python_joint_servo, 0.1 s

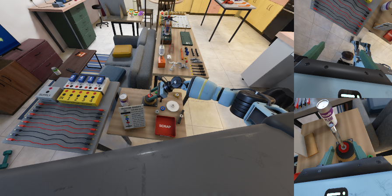R joints 80 37 -79 77 -75 39 -56, 577 -110 95, 21 71 -68, 96 -29 -1, 58. L joints 43 118 7 117 127 -100 27, 309 430 510, 0 0 -100, 0 -100 0, 110. Torso joints 432. Base. Head -9 55. Camera 171 -12 651, 56 -9 -82, -16 -99 0
right.servo_j([1.390, 0.639, -1.380, 1.335, -1.304, 0.678, -0.979])
right.gripper.move(0.058)
left.servo_j([0.747, 2.059, 0.118, 2.040, 2.208, -1.751, 0.474])
left.gripper.move(0.110)
torso.move(0.432)
base.move(0.000, 0.000, 0.000)
head.move(-0.164, 0.961)

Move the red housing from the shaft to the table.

right.servo_j([1.390, 0.625, -1.383, 1.324, -1.310, 0.673, -0.975])
